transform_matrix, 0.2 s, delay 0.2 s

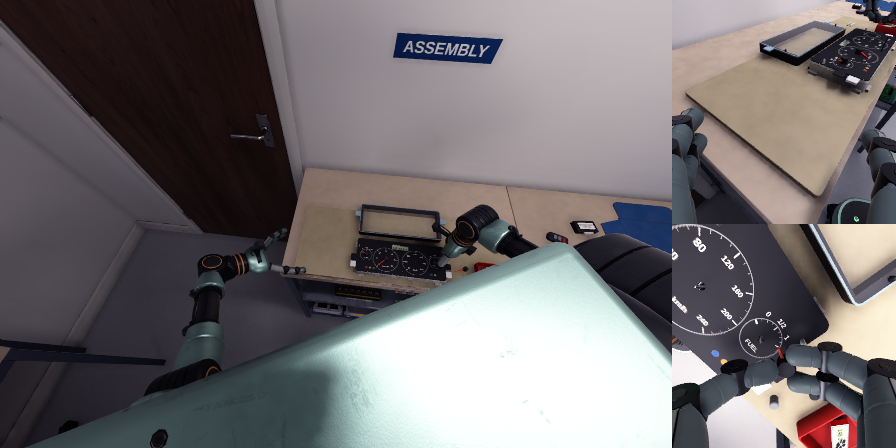R 295 -459 66, 3 -5 -100, 49 -87 6, 5, tips 0 -13 129, 12 10 130, -12 9 130. L 478 -5 78, 15 -89 -42, -99 -16 0, 126, tips 0 75 145, 12 -74 147, -12 -74 147. Base. Head -20 60. Camera 115 -25 828, 47 -17 -87, -34 -94 0
right matrix: 0.871 0.491 0.026 0.295 0.492 -0.869 -0.050 -0.459 -0.002 0.056 -0.998 0.066; gripper: 0.005; thumb: 0.000 -0.013 0.129; index: 0.012 0.010 0.130; middle: -0.012 0.009 0.130
left matrix: 0.067 -0.987 0.147 0.478 -0.419 -0.161 -0.894 -0.005 0.906 -0.002 -0.424 0.078; gripper: 0.126; thumb: 0.000 0.075 0.145; index: 0.012 -0.074 0.147; middle: -0.012 -0.074 0.147
base: 0.000 0.000 0.000
head: -0.350 1.046

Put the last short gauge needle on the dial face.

right matrix: 0.920 0.392 0.015 0.294 0.392 -0.919 -0.044 -0.435 -0.004 0.046 -0.999 0.053; gripper: 0.002; thumb: 0.000 -0.011 0.128; index: 0.012 0.008 0.129; middle: -0.012 0.008 0.130
left matrix: 0.066 -0.987 0.147 0.478 -0.419 -0.161 -0.893 -0.005 0.905 -0.002 -0.425 0.078
head: -0.349 1.046
